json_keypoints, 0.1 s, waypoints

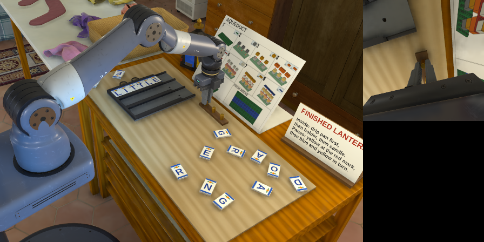R 696 -40 43, -1 0 -100, 99 -10 -1, 12. Base. Camera -203 -763 878, 56 53 -64, 72 -69 6
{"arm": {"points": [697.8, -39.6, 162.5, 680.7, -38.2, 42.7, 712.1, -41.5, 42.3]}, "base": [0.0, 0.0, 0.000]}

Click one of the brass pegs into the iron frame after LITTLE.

{"arm": {"points": [697.9, -39.3, 166.5, 686.4, -38.8, 46.6, 706.4, -40.9, 46.4]}, "base": [-0.1, 0.1, 0.000]}
